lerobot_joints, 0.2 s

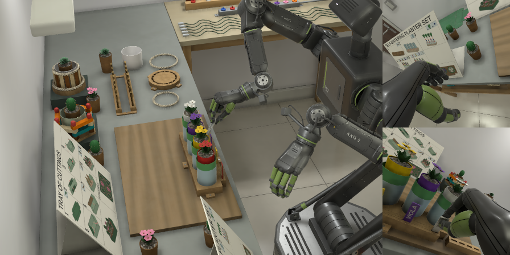R joints 121 21 -134 127 -152 75 -44, 509 -74 118, 48 8 -87, 87 -10 48, 0, tips 15 40 124, 16 53 126, 7 44 64, -10 42 57, -22 41 52. L joints 106 83 -82 123 70 -95 65, 410 401 204, 0 0 -100, -86 -50 0, 66, tips 15 -6 125, 21 -87 126, 4 -88 126, -12 -88 122, -27 -89 109. Torso joints 324. Base. Camera 873 1548 1301, -14 -80 -59, -98 20 -4
{"right_j1.pos": 121.5, "right_j2.pos": 20.7, "right_j3.pos": -134.0, "right_j4.pos": 126.6, "right_j5.pos": -152.1, "right_j6.pos": 74.7, "right_j7.pos": -43.7, "right_grip.pos": 0, "right_thumb_x.pos": 15.3, "right_thumb_y.pos": 40.1, "right_thumb_z.pos": 124.3, "right_index_x.pos": 16.3, "right_index_y.pos": 53.5, "right_index_z.pos": 125.9, "right_middle_x.pos": 6.7, "right_middle_y.pos": 44.0, "right_middle_z.pos": 64.3, "right_ring_x.pos": -9.9, "right_ring_y.pos": 42.0, "right_ring_z.pos": 57.2, "right_little_x.pos": -21.9, "right_little_y.pos": 41.4, "right_little_z.pos": 52.2, "left_j1.pos": 106.2, "left_j2.pos": 83.3, "left_j3.pos": -82.1, "left_j4.pos": 123.1, "left_j5.pos": 69.7, "left_j6.pos": -94.9, "left_j7.pos": 65.1, "left_grip.pos": 69, "left_thumb_x.pos": 15.3, "left_thumb_y.pos": -6.0, "left_thumb_z.pos": 124.5, "left_index_x.pos": 21.2, "left_index_y.pos": -87.2, "left_index_z.pos": 125.8, "left_middle_x.pos": 3.6, "left_middle_y.pos": -87.7, "left_middle_z.pos": 125.8, "left_ring_x.pos": -12.4, "left_ring_y.pos": -88.0, "left_ring_z.pos": 122.0, "left_little_x.pos": -27.4, "left_little_y.pos": -89.4, "left_little_z.pos": 109.2, "t1.pos": 324.2, "forward.pos": 0.0, "left.pos": 0.0, "turn_left.pos": 0.0}

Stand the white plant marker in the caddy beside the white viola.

{"right_j1.pos": 121.3, "right_j2.pos": 20.7, "right_j3.pos": -134.1, "right_j4.pos": 126.4, "right_j5.pos": -152.3, "right_j6.pos": 74.6, "right_j7.pos": -43.7, "right_grip.pos": 0, "right_thumb_x.pos": 16.2, "right_thumb_y.pos": 47.8, "right_thumb_z.pos": 121.3, "right_index_x.pos": 17.3, "right_index_y.pos": 45.1, "right_index_z.pos": 123.0, "right_middle_x.pos": 6.6, "right_middle_y.pos": 44.1, "right_middle_z.pos": 64.2, "right_ring_x.pos": -10.0, "right_ring_y.pos": 41.3, "right_ring_z.pos": 57.7, "right_little_x.pos": -21.6, "right_little_y.pos": 41.4, "right_little_z.pos": 52.3, "left_j1.pos": 106.2, "left_j2.pos": 83.3, "left_j3.pos": -82.1, "left_j4.pos": 123.1, "left_j5.pos": 69.7, "left_j6.pos": -94.9, "left_j7.pos": 65.1, "left_grip.pos": 69, "left_thumb_x.pos": 15.3, "left_thumb_y.pos": -5.2, "left_thumb_z.pos": 124.5, "left_index_x.pos": 21.2, "left_index_y.pos": -87.1, "left_index_z.pos": 125.8, "left_middle_x.pos": 3.6, "left_middle_y.pos": -87.8, "left_middle_z.pos": 125.8, "left_ring_x.pos": -12.4, "left_ring_y.pos": -88.2, "left_ring_z.pos": 122.0, "left_little_x.pos": -27.3, "left_little_y.pos": -89.3, "left_little_z.pos": 109.2, "t1.pos": 324.2, "forward.pos": 0.0, "left.pos": 0.0, "turn_left.pos": 0.0}
